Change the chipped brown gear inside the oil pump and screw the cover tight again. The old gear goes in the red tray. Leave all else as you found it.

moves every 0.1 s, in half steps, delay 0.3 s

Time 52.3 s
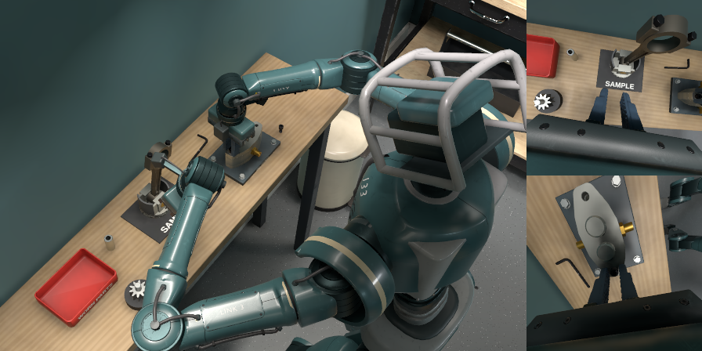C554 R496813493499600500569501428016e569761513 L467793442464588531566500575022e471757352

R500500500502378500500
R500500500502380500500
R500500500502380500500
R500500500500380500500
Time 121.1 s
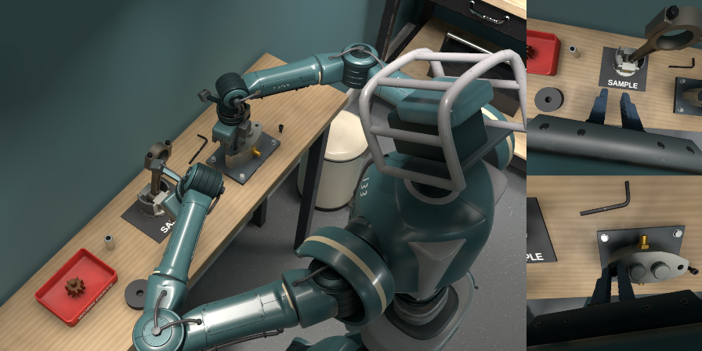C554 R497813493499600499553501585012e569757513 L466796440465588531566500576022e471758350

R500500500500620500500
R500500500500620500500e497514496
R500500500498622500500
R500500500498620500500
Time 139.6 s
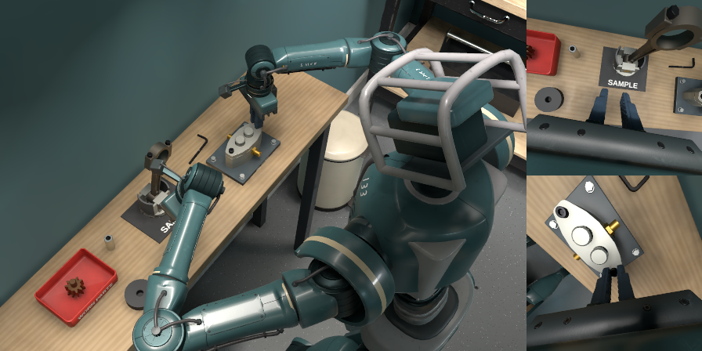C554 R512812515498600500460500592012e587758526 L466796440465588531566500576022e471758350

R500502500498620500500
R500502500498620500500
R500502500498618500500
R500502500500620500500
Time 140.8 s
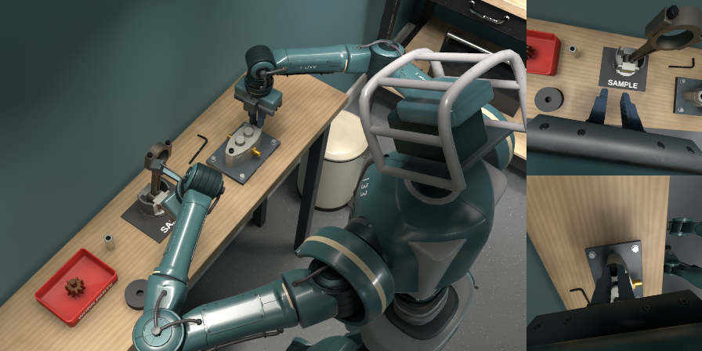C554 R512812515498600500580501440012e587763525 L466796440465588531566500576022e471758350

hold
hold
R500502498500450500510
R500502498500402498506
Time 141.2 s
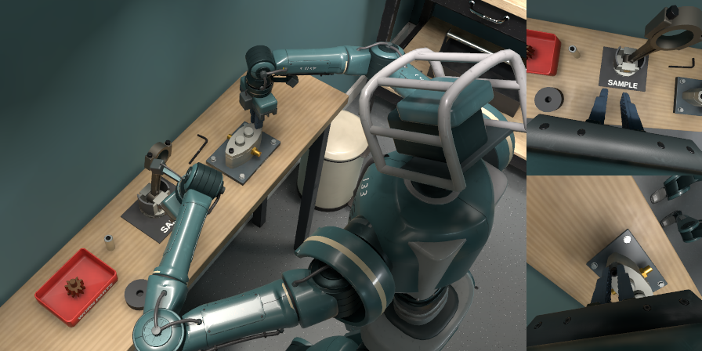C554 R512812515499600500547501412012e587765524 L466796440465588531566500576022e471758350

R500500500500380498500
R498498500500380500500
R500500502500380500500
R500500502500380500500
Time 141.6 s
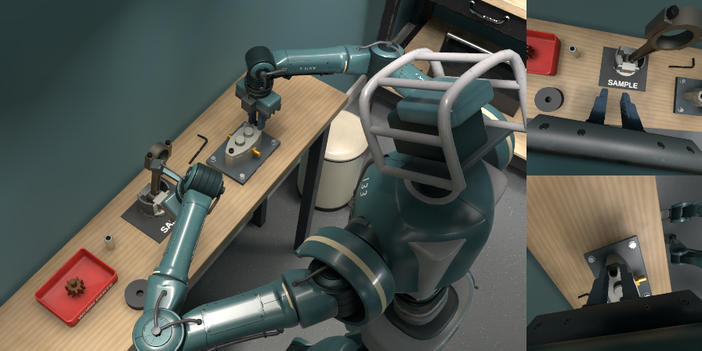C554 R512812515499600500581501441018e587764525 L466796440465588531566500576022e471758350

R500498500500382500500
R500500500500380500500
R500500500502380500500
R500500502502380500500
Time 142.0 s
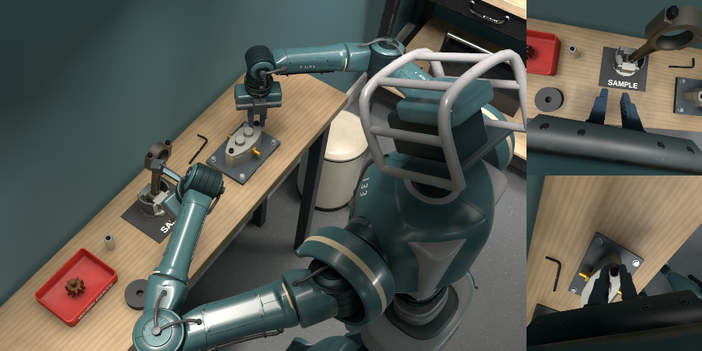C554 R512812515499600500597501525018e587762525 L466796440465588531566500576022e471758350

R500498500500380500500
R500500500500380500500
R500500500500380500500
R500500500500380500500
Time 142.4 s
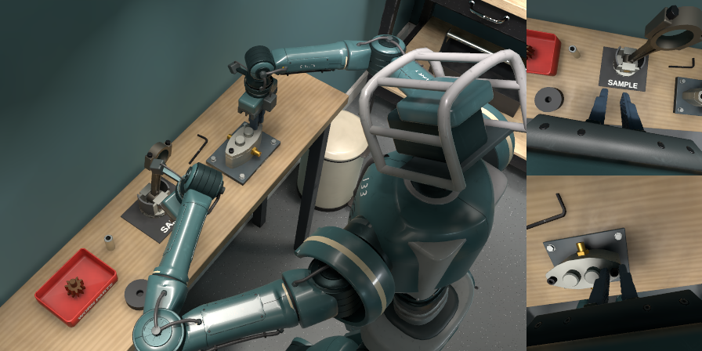C554 R512812515499600500543500590018e587760525 L466796440465588531566500576022e471758350

R500500500500380500500
R500500500500380500500
R500498500502380500500
R500498500502378500500
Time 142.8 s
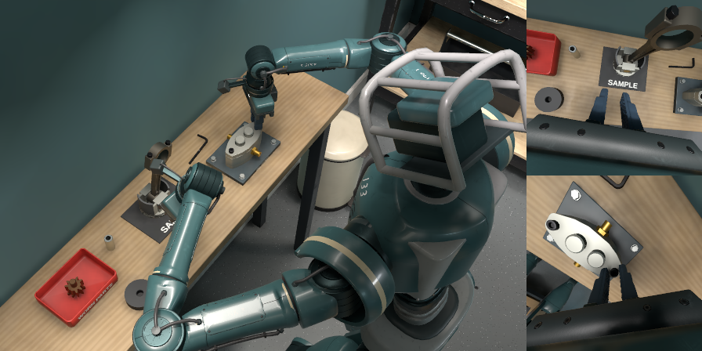C554 R512812515499600500458500591018e587759526 L466796440465588531566500576022e471758350

R500500500500380500500
R500502500500382498500
R500500500502380498500
R500500500502380500500
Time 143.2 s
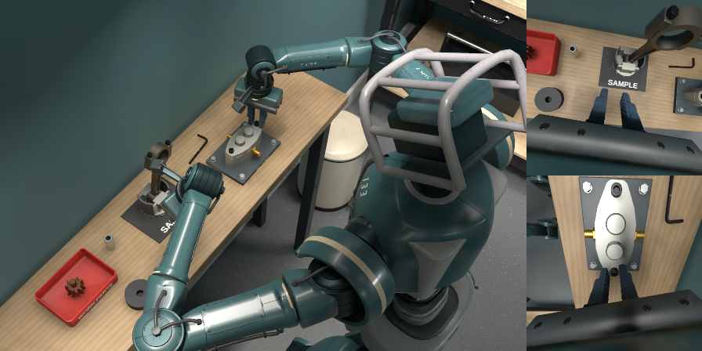C554 R512812515499600500403499525018e587758526 L466796440465588531566500576022e471758350

R500500500500380500500
R500500500500380500500
R498498500500378500500
R500500500502396500482
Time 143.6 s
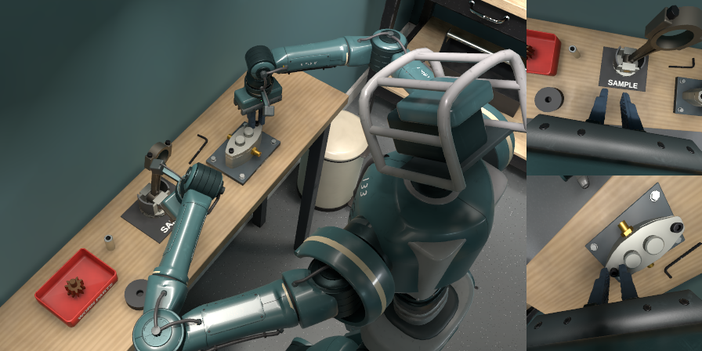C554 R512812515499600500419499442018e587757526 L466796440465588531566500576022e471758350

R500500500500478500500
R500500500500566500500
R500500500500610500500
R500500500500620500500
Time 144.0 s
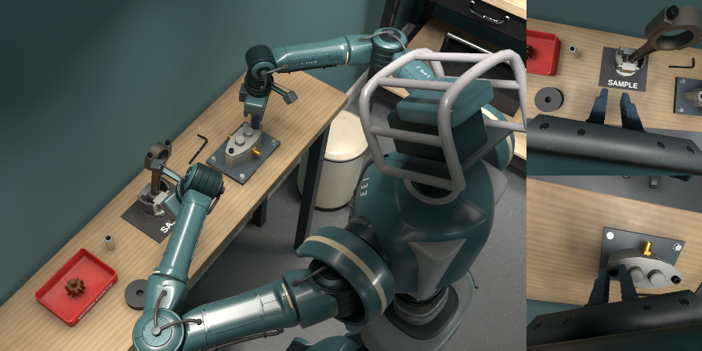C554 R512812515498600500481500402013e587756526 L466796440465588531566500576022e471758350

R500500500498620500500
R500500500498620500500
R500500500498620502500
R500500500500620502500
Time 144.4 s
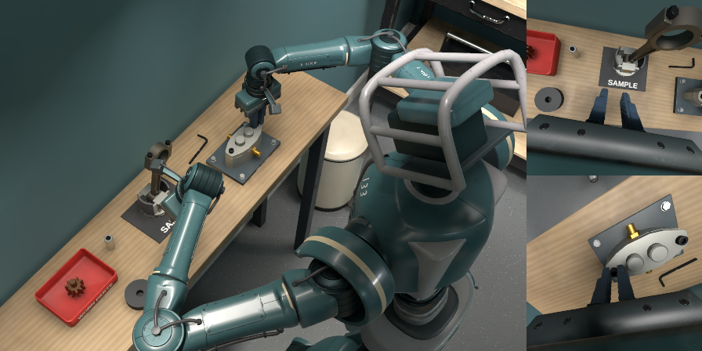C554 R512812515499600500417499444012e587757526 L466796440465588531566500576022e471758350

R500500500500620500500
R500500500498620500500
R500500500498622502500
R500500500500622500500
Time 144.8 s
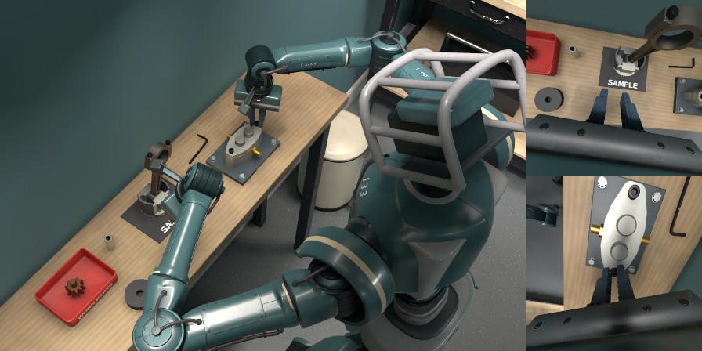C554 R512812515499600500404499527012e587758526 L466796440465588531566500576022e471758350

R500500500500620500500
R500500500500620500500
R500500500500620502500e498498500
R500500500500620502500
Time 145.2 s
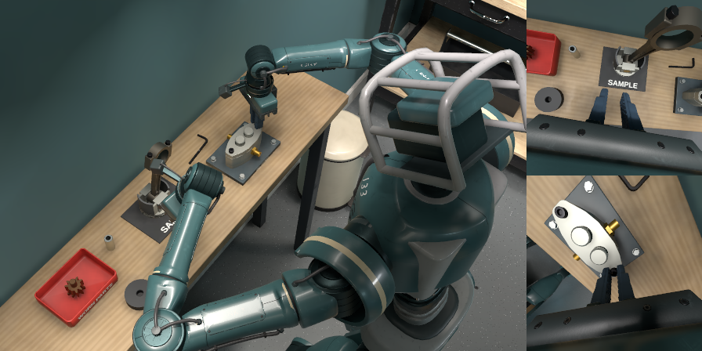C554 R512812515499600500460500592012e587759526 L466796440465588531566500576022e471758350

R500500500498620500500
R500500500498622500500
R500500500500620500500
R500500500500620500500
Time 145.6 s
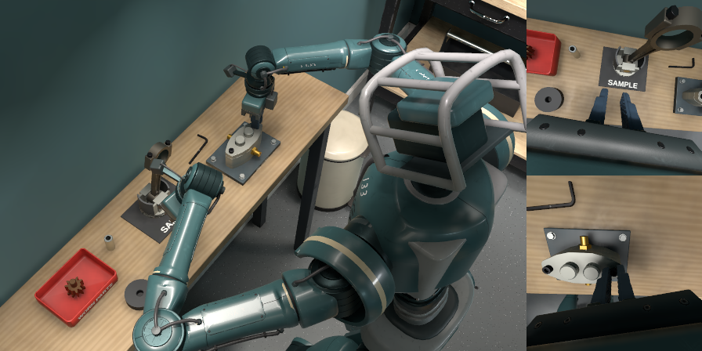C554 R512812515499600500545500589012e587760526 L466796440465588531566500576022e471758350

R500500500500622500500
R500500500500620500500
R500500500500620502500
R500500500500620502500
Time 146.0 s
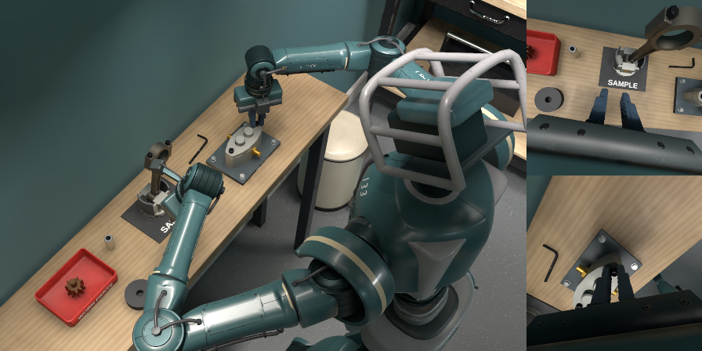C554 R512812515499600500598501522012e587761525 L466796440465588531566500576022e471758350

R500500500498620502500
R500500500498612500500
R500500500500572500500
R500500500500528500500
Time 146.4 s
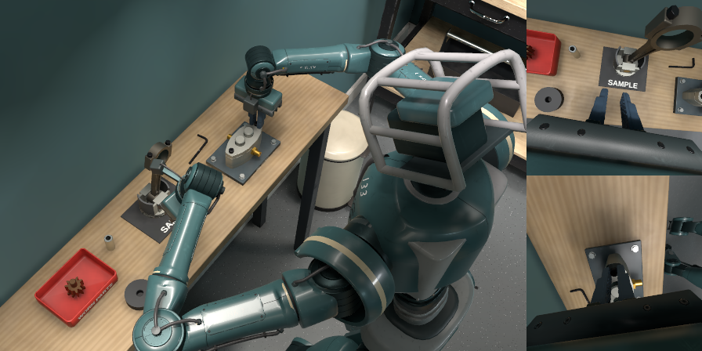C554 R512812515499600500579501439012e587763525 L466796440465588531566500576022e471758350

hold
hold
R500500500500450500510
R500500500500402500506
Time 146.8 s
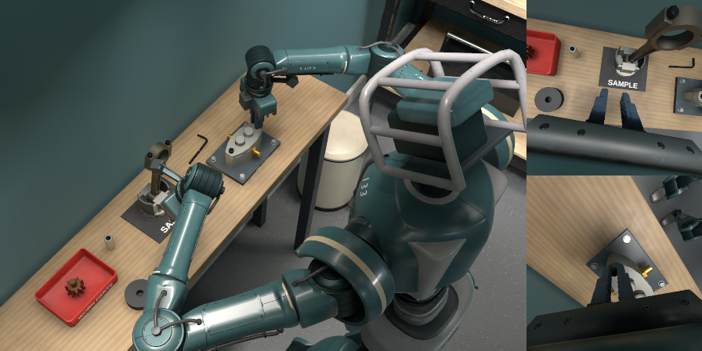C554 R512812515499600500546501411012e587764525 L466796440465588531566500576022e471758350

R500500500500382500500
R500500500500380500500
R500500500502378500500
R500500500502378500500
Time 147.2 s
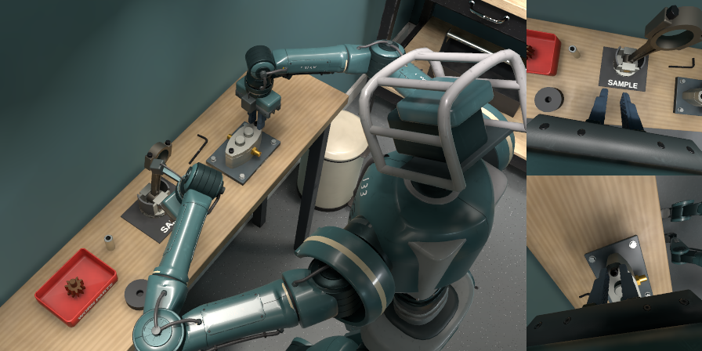C554 R512812515499600500580501440018e587764525 L466796440465588531566500576022e471758350

R500500500502380500500
R500500500500380500500
R500498500500380500500
R500500500502380500500
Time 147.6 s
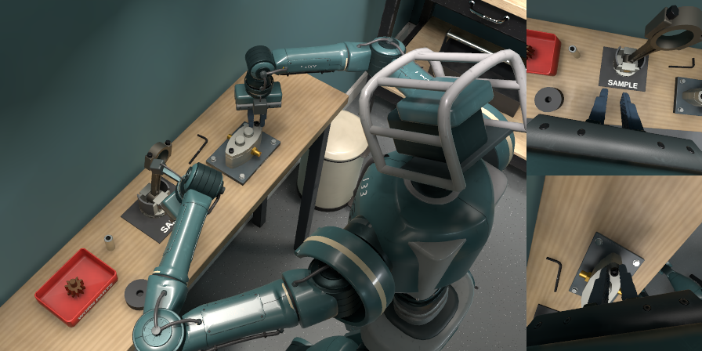C554 R512812515499600500597501524018e587762525 L466796440465588531566500576022e471758350

R500500500502378500500
R500500500500380498500
R500500500500378498500
R500500500500378500500
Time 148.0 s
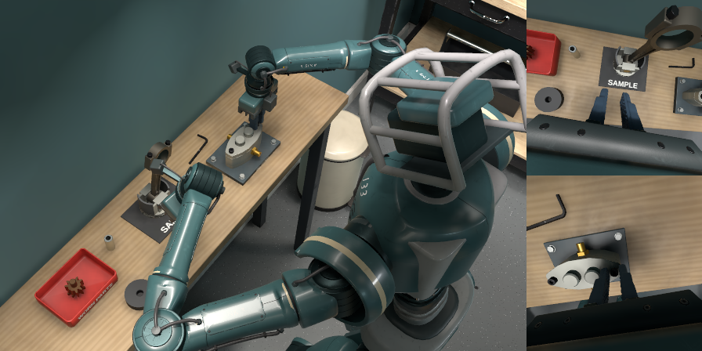C554 R512812515499600500544500590018e587760525 L466796440465588531566500576022e471758350

R500500500500380500500
R500500500502382500500
R500500500500380500500
R500500500500380500500
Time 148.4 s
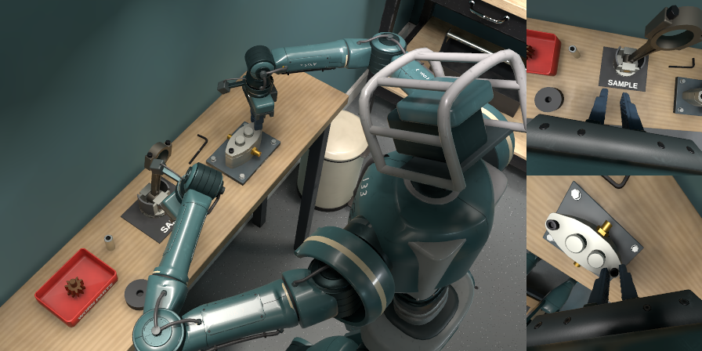C554 R512812515499600500458500591018e587759526 L466796440465588531566500576022e471758350

R500500500500378500500
R500500500502380500500
R500500500502378500500
R500500500500378500500
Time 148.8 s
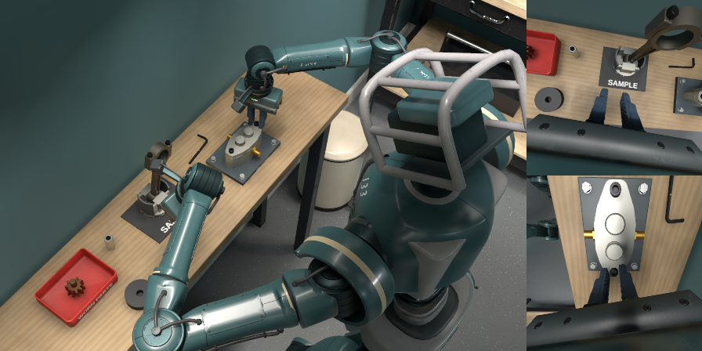C554 R512812515499600500403499526018e587758526 L466796440465588531566500576022e471758350

R500500500500380498500
R500500502502382498500
R500500500502380500500
R500500500500396500482
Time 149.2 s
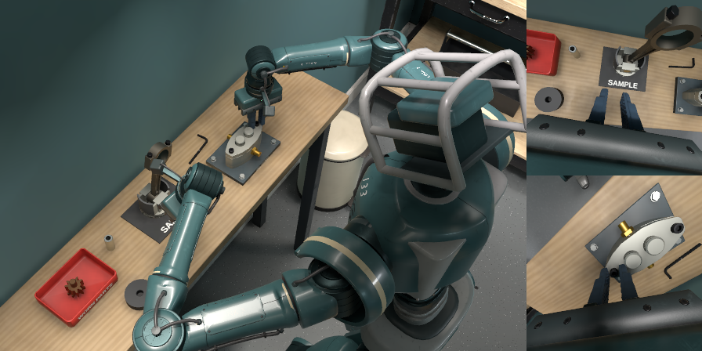C554 R512812515498600500419499441018e587757526 L466796440465588531566500576022e471758350

R500500500500478500500
R500500500500566500500
R500500500500612500500
R500500500498618500500
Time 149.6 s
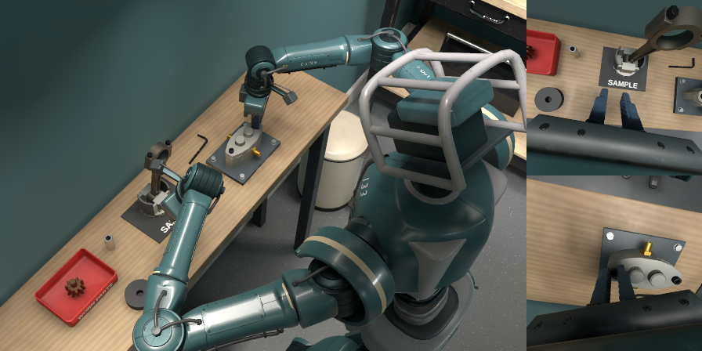C554 R512812515499600500481500402013e587756526 L466796440465588531566500576022e471758350

R500500500498620502500
R500500500500620502500
R500500500500620500500
R500500500498620500500
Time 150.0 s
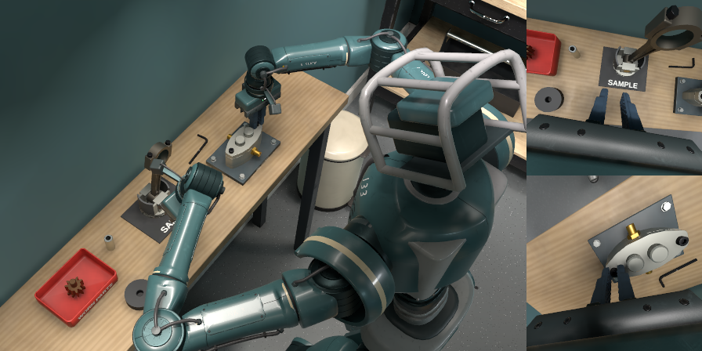C554 R512812515499600500417499444012e587757526 L466796440465588531566500576022e471758350

R500500500498620500500
R500500500500620500500
R500500500500620500500
R500500500500620502500
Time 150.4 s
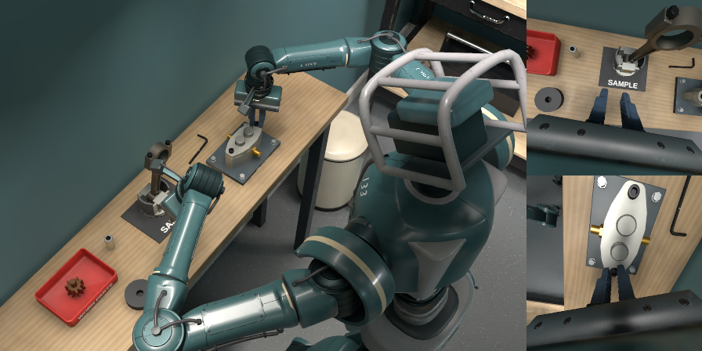C554 R512812515499600500404499528012e587758526 L466796440465588531566500576022e471758350

R500500500500620502500
R500500500500620500500
R500500500498620500500
R500500500498620502500
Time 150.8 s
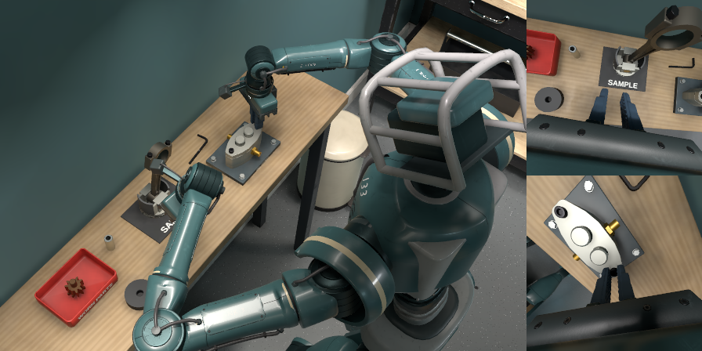C554 R512812515499600500460499592012e587759526 L466796440465588531566500576022e471758350

R500500500500620502500e498498500
R500500500500622500500
R500500500500620500500
R500500500498620500500
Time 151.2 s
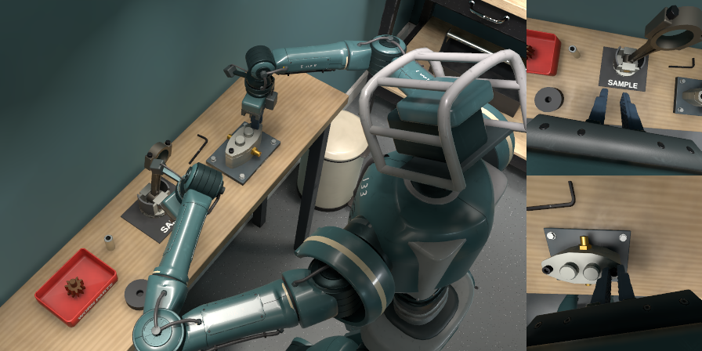C554 R512812515498600500545501589012e587761525 L466796440465588531566500576022e471758350

R500500500498620500500
R500500500500620500500
R500500500500622500500
R500500500500620500500
